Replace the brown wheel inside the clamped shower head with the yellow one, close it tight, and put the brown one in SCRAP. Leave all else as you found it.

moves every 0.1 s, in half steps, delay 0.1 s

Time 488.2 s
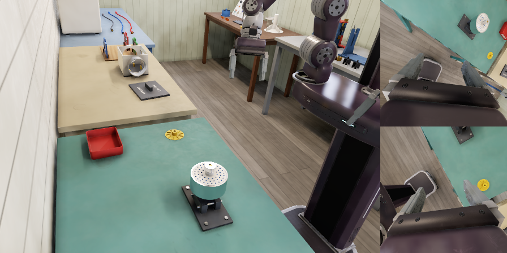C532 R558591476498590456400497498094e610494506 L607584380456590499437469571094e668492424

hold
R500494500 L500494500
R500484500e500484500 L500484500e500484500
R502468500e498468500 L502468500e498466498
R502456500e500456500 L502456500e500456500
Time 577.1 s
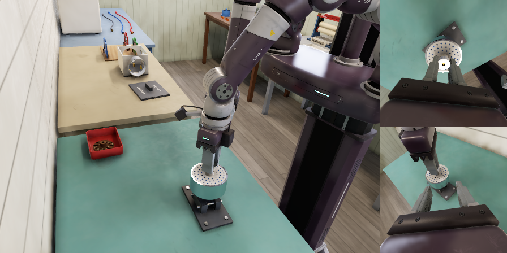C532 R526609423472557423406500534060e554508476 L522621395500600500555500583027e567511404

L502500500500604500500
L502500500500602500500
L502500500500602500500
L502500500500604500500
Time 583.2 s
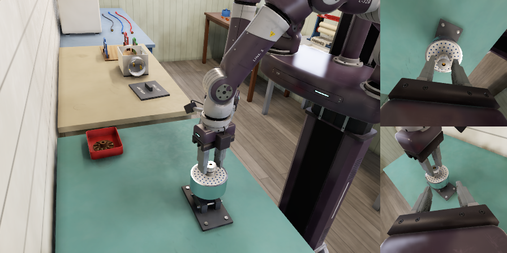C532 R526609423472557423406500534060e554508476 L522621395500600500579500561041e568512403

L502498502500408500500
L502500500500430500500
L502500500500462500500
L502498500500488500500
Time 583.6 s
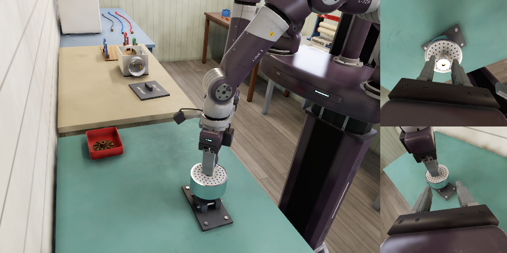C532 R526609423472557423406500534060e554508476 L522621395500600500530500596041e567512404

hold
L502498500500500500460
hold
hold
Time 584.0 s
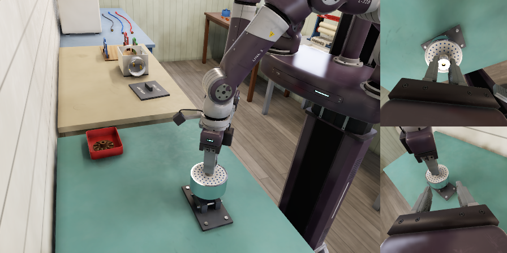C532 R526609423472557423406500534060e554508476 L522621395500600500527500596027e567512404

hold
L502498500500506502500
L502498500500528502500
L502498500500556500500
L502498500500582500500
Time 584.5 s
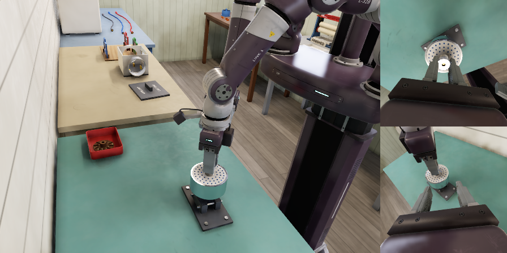C532 R526609423472557423406500534060e554508476 L522621395500600500536500593027e568512404

L502498500500600500500
L502498500502608500500
L502498500502610500500
L502498500502610500500
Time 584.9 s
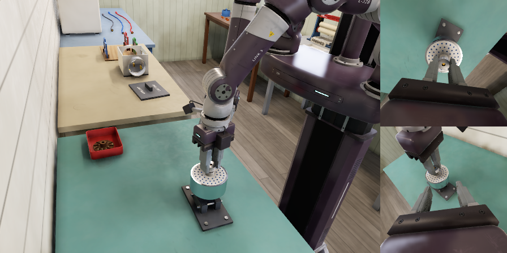C532 R526609423472557423406500534060e554508476 L522621395500600500588500548027e567512404

L504498500502610500500
L504498500502610500500
L504498500502608500500
L504498500502610498500
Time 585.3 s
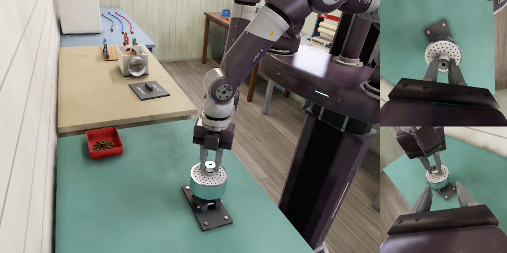C532 R526609423472557423406500534060e554508476 L522621395500600499594500467027e568512404

L504498500502610498500
L504498500502610498500
L504498500500610500500
L504498500500610500500
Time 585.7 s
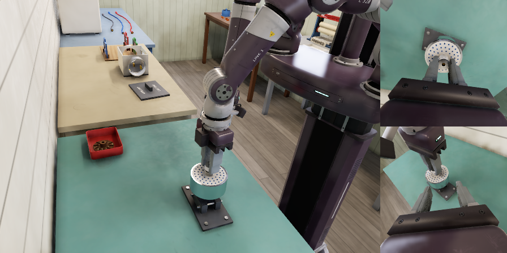C532 R526609423472557423406500534060e554508476 L522621395500600500539500408027e568512404

L504498500500610498500
L504498500500610498500
L504498500502610498500
L504498500502610498500
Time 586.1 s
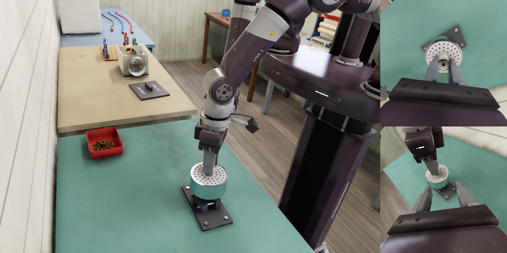C532 R526609423472557423406500534060e554508476 L522621395499600500458499409027e568512404

L504498500500610498500
L504498500500610500500
L504498500502608498500
L504498500500610498500
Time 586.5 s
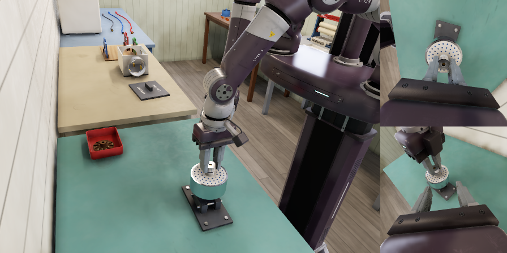C532 R526609423472557423406500534060e554508476 L522621395499600500405499470027e568512404

L504498500500610500500
L504498500500610500500
L504498500500606498500
L504498500500592498500
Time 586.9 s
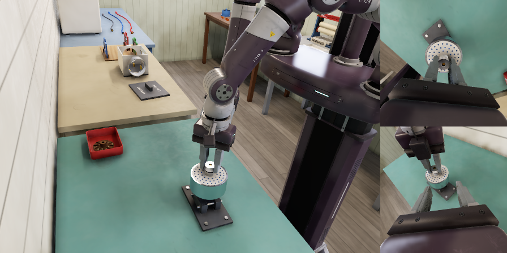C532 R526609423472557423406500534060e554508476 L522622395499600500414500550027e568512404

L502498500500570498500
L502498500500540498500
L502498500500514500500
hold
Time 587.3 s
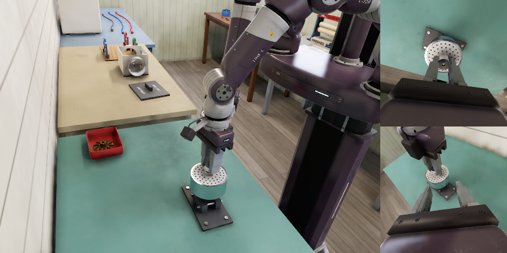C532 R526609423472557423406500534060e554508476 L522622395500600500451500587027e568512404

hold
L504498500500500500514
hold
L502498500
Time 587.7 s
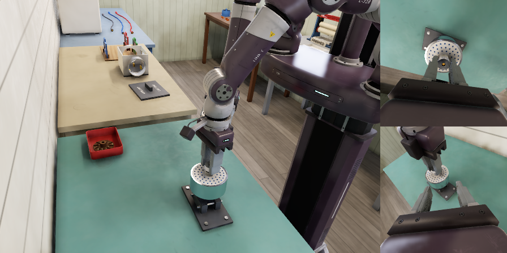C532 R526609423472557423406500534060e554508476 L522622395500600500452500588041e568512404

hold
L502498500500494500500
L502498500500472500500
L502498500500444500500
L502498500500418500500
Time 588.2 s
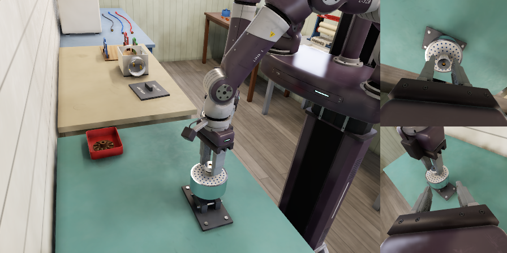C532 R526609423472557423406500534060e554508476 L522622395500600500444500583041e568512404

L502498500500400500500
L502498500500392500500
L502498500498390500500
L502498500498390500500
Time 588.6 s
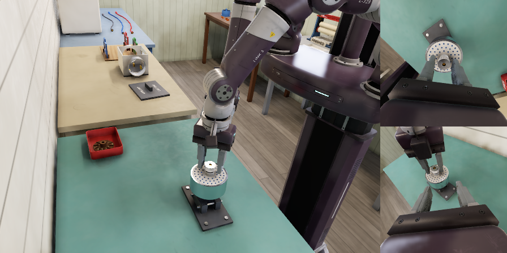C532 R526609423472557423406500534060e554508476 L522622395500600500403500526041e568512403

L502498500500390500500
L502498500500390500500
L502498500500390500500
L502498502500392500500
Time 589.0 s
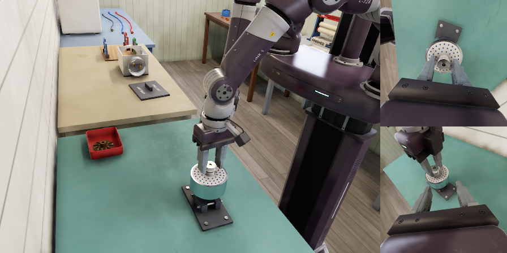C532 R526609423472557423406500534060e554508476 L522621395500600500416500446041e568512404

L502498500498390500500
L502500500498390500500
L502500500500390500500
L502498500500390500500
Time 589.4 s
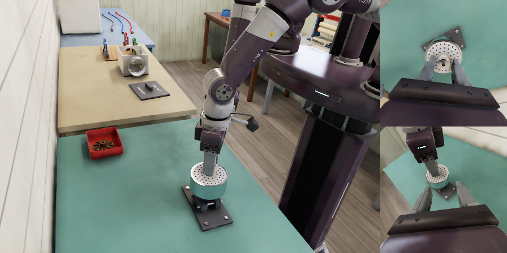C532 R526609423472557423406500534060e554508476 L522622395500600500483500401041e568512404

L502498500500390500500
L502498500500392500500
L502498500498392500500
L502498500498390500500
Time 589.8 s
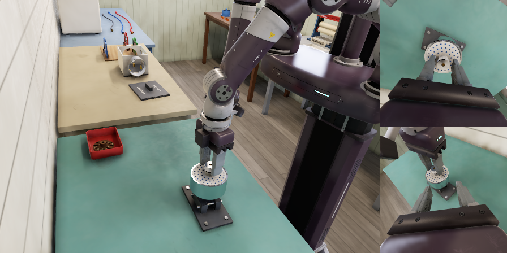C532 R526609423472557423406500534060e554508476 L522622395500600500562500421041e568512404

L502498502500390502500
L502498500500392502500
L502498500500390500500
L502498500500390500500
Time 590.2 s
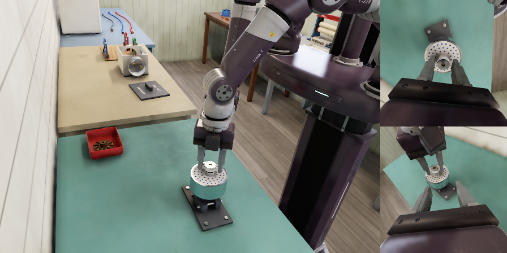C532 R526609423472557423406500534060e554508476 L522622395500600500600500492041e568512404

L502498500498390500500
L502498500498390500500
L502498500500394500500
L502498500500410500500
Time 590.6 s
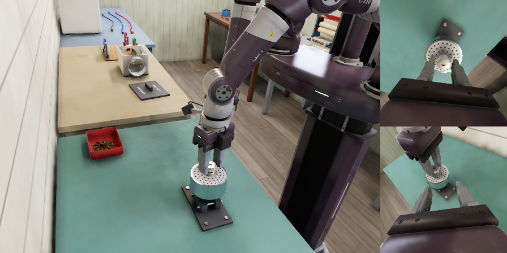C532 R526609423472557423406500534060e554508476 L522622395500600500572500569041e568512404

L502498500498430500500
L502498500498460502500
hold
hold
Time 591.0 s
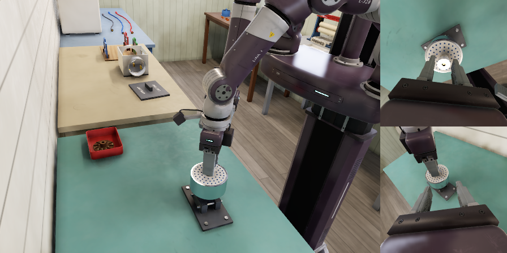C532 R526609423472557423406500534060e554508476 L522622395500600500528500596041e568512404

L502500500500502500460
hold
L502498500500500500500
hold
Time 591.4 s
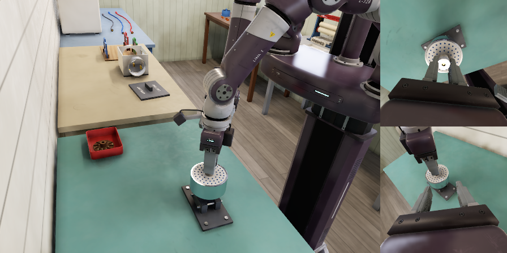C532 R526609423472557423406500534060e554508476 L522622395500600500528500596027e568512404

L502498500500504500500
L502498500500528500500
L502498500500556500500
L502498500502582500500
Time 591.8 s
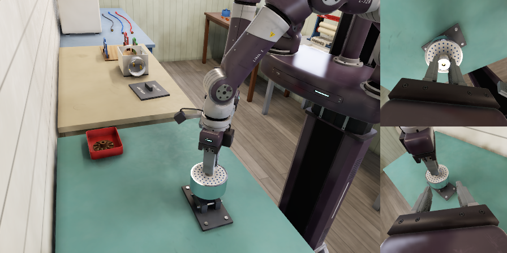C532 R526609423472557423406500534060e554508476 L522622395500600500541501591027e568512404

L502498500502600500500
L502498500502608500500
L502498502502610498500
L504498502502610498500
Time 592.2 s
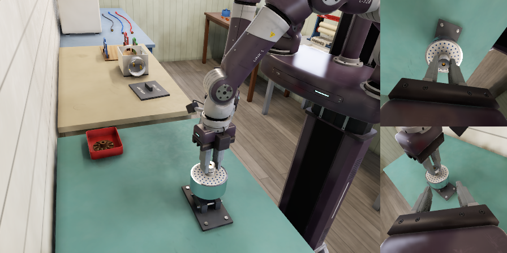C532 R526609423472557423406500534060e554508476 L522622395499600499593501538027e568512404

L504498502502610498500
L504498502502608498500
L504498502500608498500
L504498502500610498500
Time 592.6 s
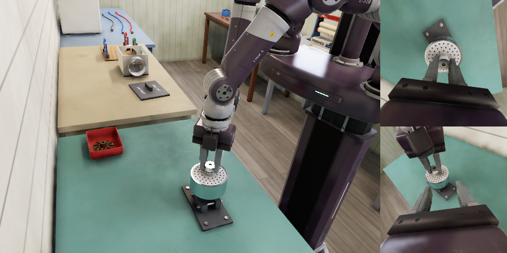C532 R526609423472557423406500534060e554508476 L522622395499600500590501457027e568512404

L504498500500610498500
L504498500500610498500
L504498500500610498500
L504498500500610498500
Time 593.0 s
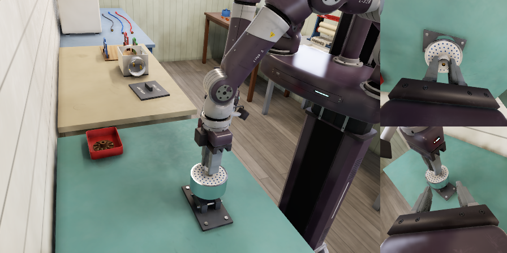C532 R526609423472557423406500534060e554508476 L522622395499600500539500408027e568512404

L504498500500610498500
L504498500500610498500
L504498500500610498500
L504498500500610498500
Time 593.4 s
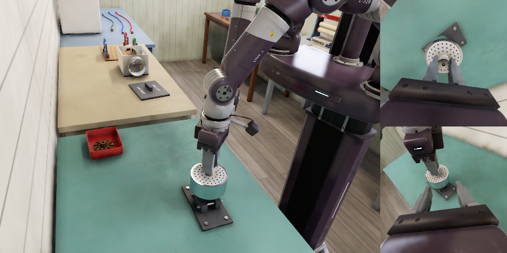C532 R526609423472557423406500534060e554508476 L522622395499600500448500414027e568512404

L504498500500608498500
L504498500500610498500
L504498500500610498500
L504498500500610498500
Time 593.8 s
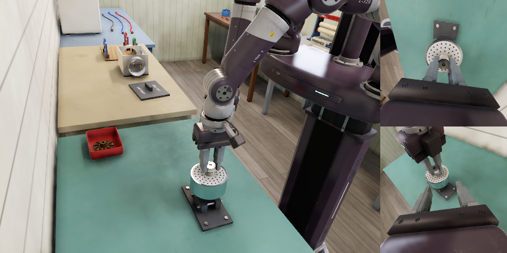C532 R526609423472557423406500534060e554508476 L522622395499600500402499480027e568512404

L504498500500610498500
L504498500500610498500
L504498500500606498500
L504498500500592500500
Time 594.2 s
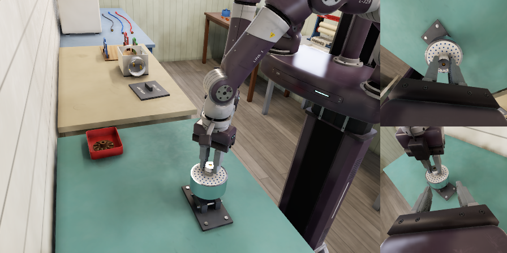C532 R526609423472557423406500534060e554508476 L522622395499600500414500551027e568512404

L502498500500570500500
L502498500500540498500
hold
Le494494500
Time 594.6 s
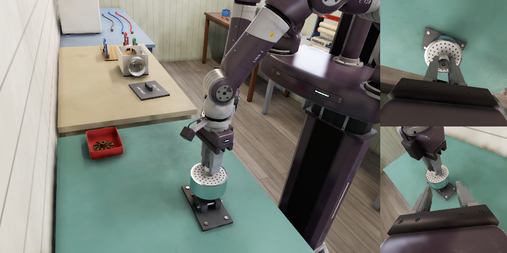C532 R526609423472557423406500534060e554508476 L522622395500600500452500587027e568512404

L502498500500500500500
hold
hold
L502498500500500500514
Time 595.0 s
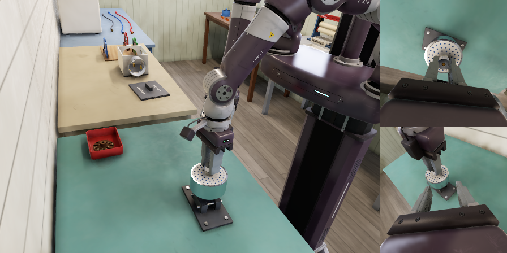C532 R526609423472557423406500534060e554508476 L522622395500600500452500588027e567512404

hold
hold
hold
L502498500500496500500
L502498500500474500500
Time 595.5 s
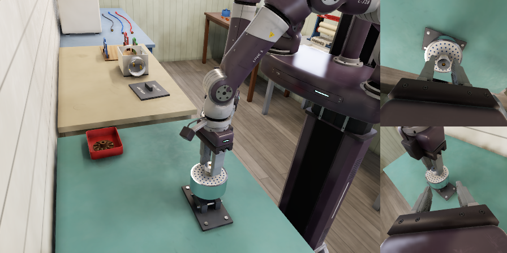C532 R526609423472557423406500534060e554508476 L522622395500600500452500588041e567512404

L502498500500448500500
L504498500500424500500
L504498500498406500500
L502498500498400500500
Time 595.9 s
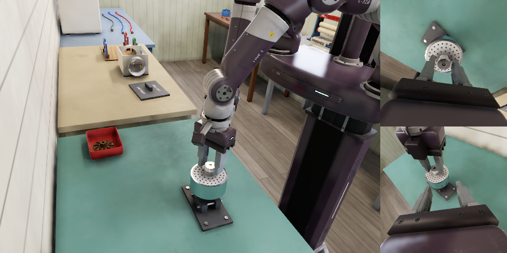C532 R526609423472557423406500534060e554508476 L522622395500600500418500557041e567512403

L502498500500400500500
L502500500500398500500
L502500500500398500500
L502498500500398500500
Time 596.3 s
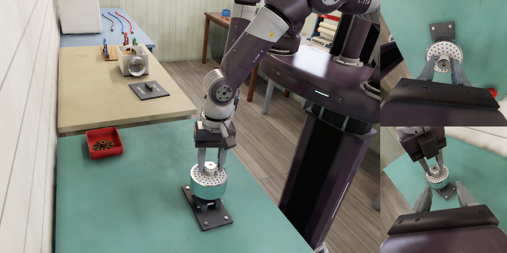C532 R526609423472557423406500534060e554508476 L522622395500600500401500484041e567512404

L502498500498398500500
L502498500498400500500
L502498502500398500500
L502498500500398500500
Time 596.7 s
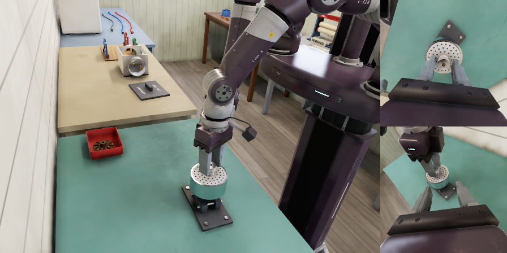C532 R526609423472557423406500534060e554508476 L522622395500600500440500420041e567512404

L504498500500398500500
L504498500500398500500
L502498500500398500500
L502498500500400500500
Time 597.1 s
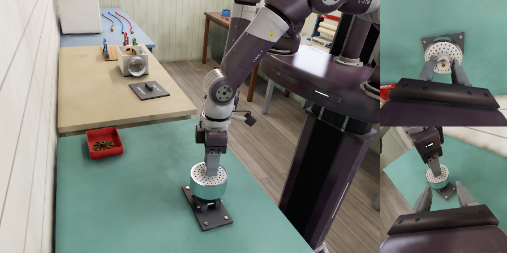C532 R526609423472557423406500534060e554508476 L522622395500600500514500401041e567512404

L502498500498400500500
L502498500498398500500
L502498500500398500500
L502500500500398502500
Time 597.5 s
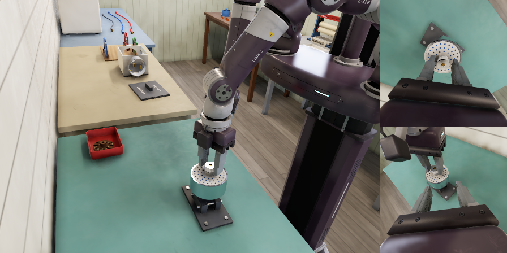C532 R526609423472557423406500534060e554508476 L522622395500600500579500438041e567512404

L502500500500398502500
L502498502500400500500
L502498500500402500500
L502498500498414500500
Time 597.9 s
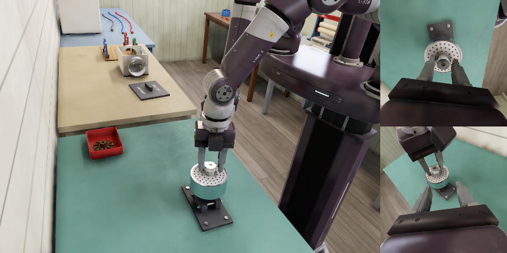C532 R526609423472557423406500534060e554508476 L522622395500600500599500510041e567512404

L502498500500434500500
L502498500500464500500
hold
hold
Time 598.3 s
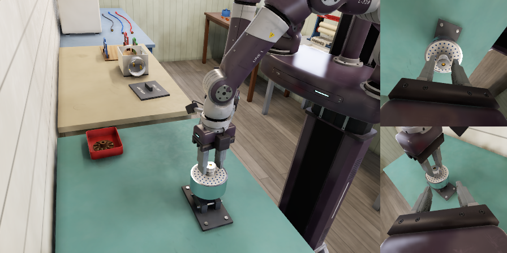C532 R526609423472557423406500534060e554508476 L522622395500600500587500549041e567512403

L502498500500500500460
hold
hold
hold
